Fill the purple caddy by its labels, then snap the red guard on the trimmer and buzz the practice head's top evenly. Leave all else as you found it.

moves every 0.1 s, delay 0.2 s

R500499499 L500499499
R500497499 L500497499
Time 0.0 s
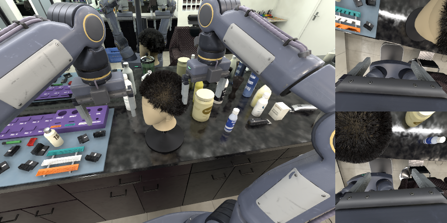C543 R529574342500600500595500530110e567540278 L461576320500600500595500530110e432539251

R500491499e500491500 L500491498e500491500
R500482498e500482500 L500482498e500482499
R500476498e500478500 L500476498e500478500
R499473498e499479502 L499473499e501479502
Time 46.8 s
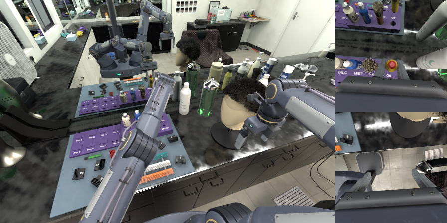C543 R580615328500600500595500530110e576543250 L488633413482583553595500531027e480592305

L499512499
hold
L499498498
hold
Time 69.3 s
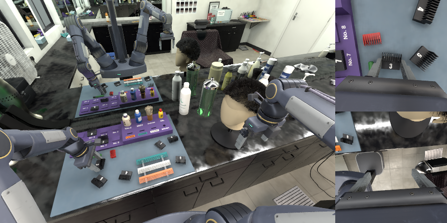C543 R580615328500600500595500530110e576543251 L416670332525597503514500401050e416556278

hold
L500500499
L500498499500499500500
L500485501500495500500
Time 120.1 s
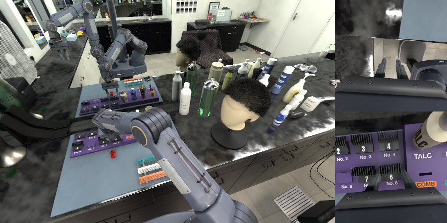C543 R427667370492596527595499531054e490577313 L381616265500600500595500530025e451536237

R518470488501476501500
R530477489501464501510 L502499499
R540484488501458501500
R549489488502455502500
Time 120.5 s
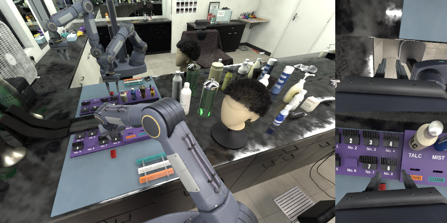C543 R432655366485595525585500552054e499567312 L381616265500600500595500530025e451536237

R553493486501455502500
R556495486501455502500
R558497486500455502500
R560499485499455502500
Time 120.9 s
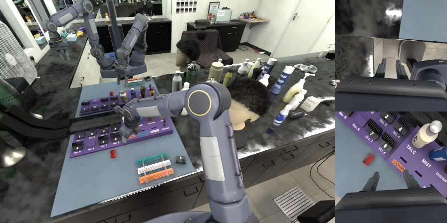C543 R453651361469594512535500594064e527558318 L380616265500600500595500530025e450536237

R560501485499455503500
R561502485499455503500
R560504485498456502500
R559506484498455501500e534517503
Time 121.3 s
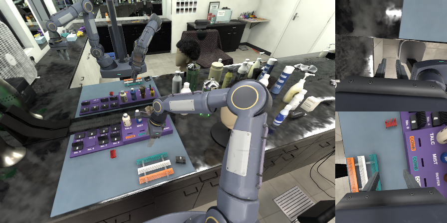C543 R479651355465593489468499595064e555560322 L380616265500600500595500530025e450536237

R558508484498455501500
R553511485497457501500
R546513486497459500500
R536515487497464500500
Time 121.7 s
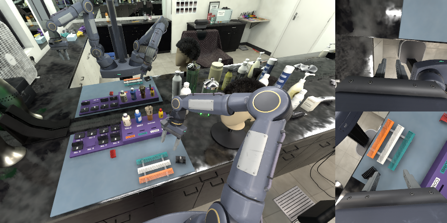C543 R504653349478592468416499554064e571565322 L380615265500600500595500530025e450536237

R521516488498473500500
R510513491499483500500
R504505496
hold
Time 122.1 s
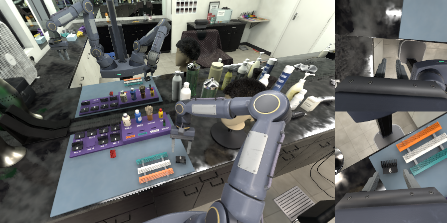C543 R517660344496591458400499509064e574570325 L380615265500600500595500530025e450536237

R500500499500500499500
hold
R500499499500500500500
R500502498
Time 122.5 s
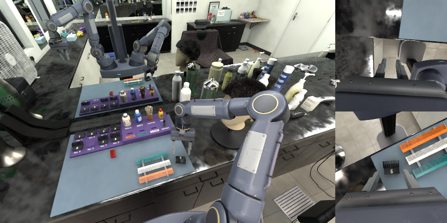C543 R518661343498591458400500506064e574571326 L380615265500600500595500530025e450536237

R499508496
R499512495
R499512494
R500512493
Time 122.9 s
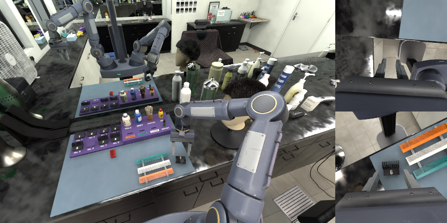C543 R517663342498591458400500506064e574572326 L380615265500600500595500530025e450536237

R500512493
R500508495
hold
R500500499
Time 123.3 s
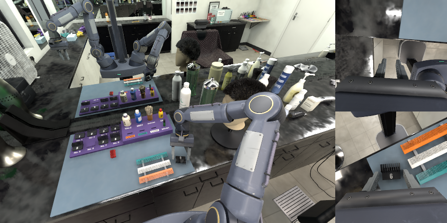C543 R517669340498591458400500506064e574574328 L380615265500600500595500530025e450536237

R500500499500500500481
hold
hold
hold
hold
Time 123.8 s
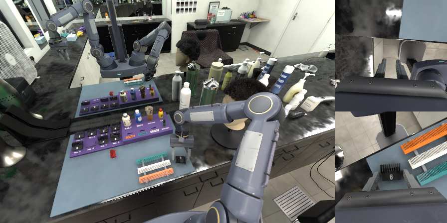C543 R517669340498591458400500506064e574574328 L380615265500600500595500530025e450536237

hold
hold
hold
R498485500500504500500
R493472500500511500500
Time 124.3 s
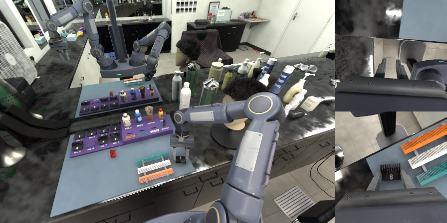C543 R517669340498591458400500506049e574574328 L380615265500600500595500530025e450536237

R477466502500522500500
R459467504500533500500
R447473507500537500500
R442479508500537501500
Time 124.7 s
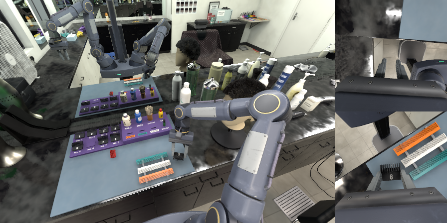C543 R512660340490591459403500524049e574569324 L380615265500600500595500530025e450536237

R440483509500535501500
R438486510500535501500
R440490509500534500500
R440492510501533500500
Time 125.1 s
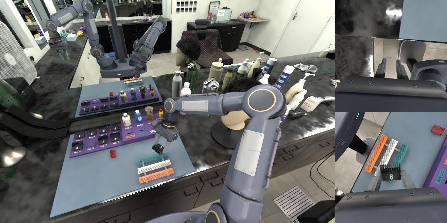C543 R488650344470591470430500571049e565563323 L380615265500600500595500530025e450536237

R440493510501533500500
R440495510501534501500
R440497510501534501500
R441499511500533500500
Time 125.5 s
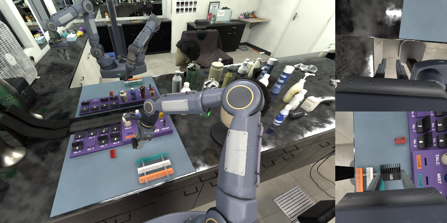C543 R461646348460591488473500596049e549560323 L380615265500600500595500530025e451536237

R441501511500533500500
R443502511501533500500
R443504511501534500500
R443507511501536500500
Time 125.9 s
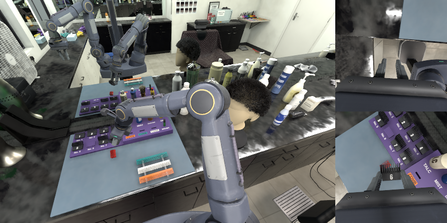C543 R435646353459591509523501597049e524559318 L380616265500600500595500530025e451536237

R448511510501535500500
R452514509501535500500
R461518508501532500500
R470522506501529500500
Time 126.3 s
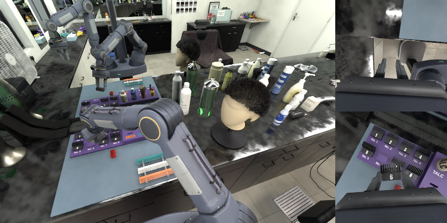C543 R410648357469591528569501573049e494567307 L381616265500600500595500530025e451536237

R481524504501524500500
R492523501501515500500
R500516500501507500500
R502507500
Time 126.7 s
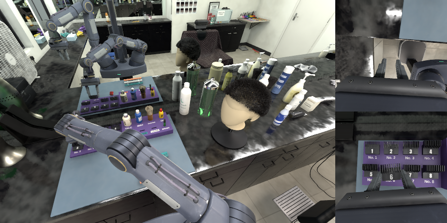C543 R396658360484591539593500537049e474590301 L381616265500600500595500530025e451536237

hold
hold
hold
hold
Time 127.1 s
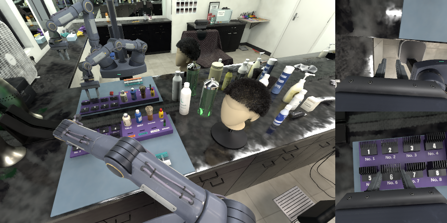C543 R396662360487590541595500531049e472595301 L381616265500600500595500530025e451536237

hold
hold
R502499500
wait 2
R502498499
R502499499
R502501498
R502504498501501501500
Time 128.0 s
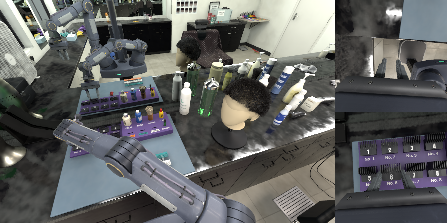C543 R396662360487590541595500531049e472595301 L381616265500600500595500530025e451536237

R502504499
R502503499
R501502499
R501503499
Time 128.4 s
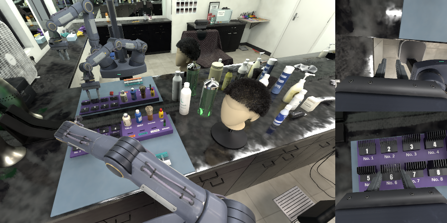C543 R396664360487590542595500530049e472594300 L381616265500600500595500530025e451536237

R501504499
R501504499
hold
hold
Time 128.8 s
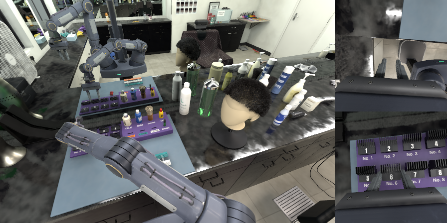C543 R396665360486590542595500530049e472594300 L381616265500600500595500530025e451536237

hold
R502499499500500500510
R502499499500500500505
hold
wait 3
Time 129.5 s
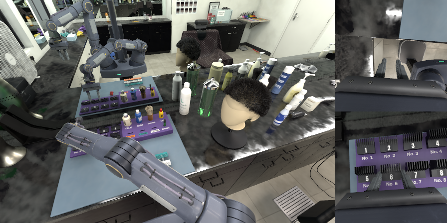C543 R396666360486590542595500530052e472595300 L381616265500600500595500530025e451536237

R502492496
R504480490
R514472485495506499500
R530470481486517498500
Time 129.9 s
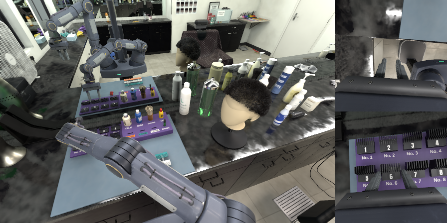C543 R396665360487590542595500530054e472594300 L381616265500600500595500530025e451536237

R544477481480525497483
R554485482478528498500
R560491483477529501500
R562493484477528503500
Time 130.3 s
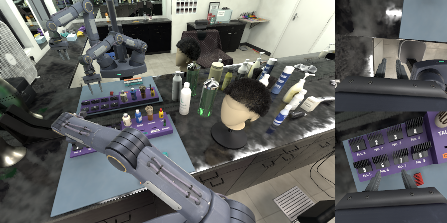C543 R407654352497596527600501509054e478582300 L381616265500600500595500530025e451536237

R561496486478527505500
R559498487479527507500
R558499488481527509500
R557500489482526511500
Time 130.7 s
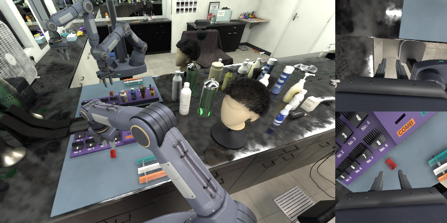C543 R433651346497600495594501467037e496566307 L381616265500600500595500530025e451536237

R556502490483526513500
R556504491484528515500
R552507493485528517500
R547510495487527518500
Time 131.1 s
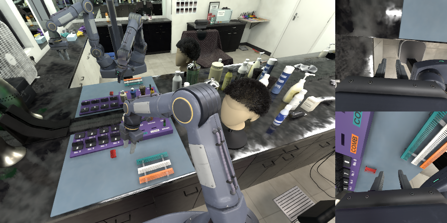C543 R457652342474593474574501432037e521555313 L380616265500600500595500530025e451536237

R537514497490524517500
R522517498494518514500
R510514499497512509500e524512512
R503507500e511507507
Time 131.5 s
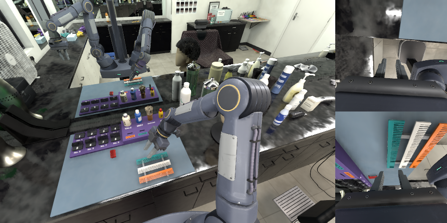C543 R477656340441576474541500409037e547553316 L380615265500600500595500530025e450536237

hold
hold
hold
hold
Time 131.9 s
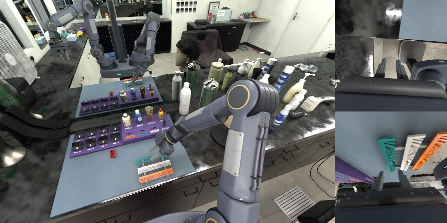C543 R479660340432571479531501405037e553557319 L380616265500600500595500530025e450536237

hold
R500499499
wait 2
R500505499499500500500
R499511499
R500513499
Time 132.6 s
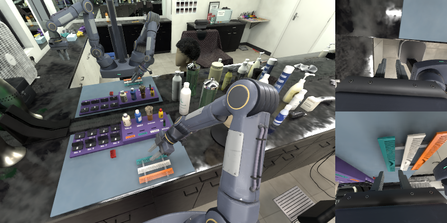C543 R479660340433571478531500405037e553556319 L380616265500600500595500530025e450536237

R500512499
R500511499
R501510499
R501506499
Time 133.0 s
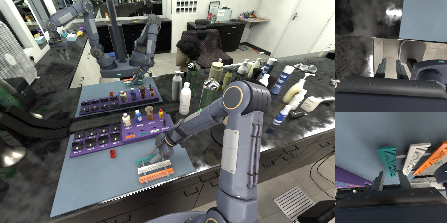C543 R479666340433570478531499405037e552560323 L380616265500600500595500530025e450536237

hold
hold
R500499499500500500486
hold
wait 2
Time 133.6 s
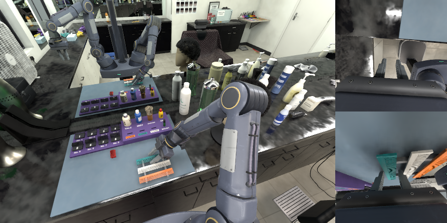C543 R479668340433571478531500405037e552562324 L380616265500600500595500530025e450536237

hold
hold
R501500499500500500496
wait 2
R501489500501497497500
R501478501503493493500
R499472506507484486500
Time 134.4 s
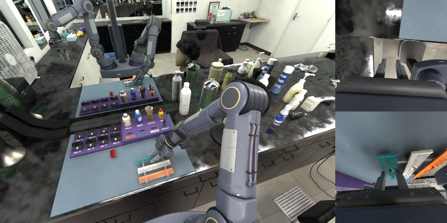C543 R479668340433571478531500405027e552562325 L380616265500600500595500530025e450536237

R498472512511476479500
R496472520515473476500
R494472524518472476500
R493473528520471478500
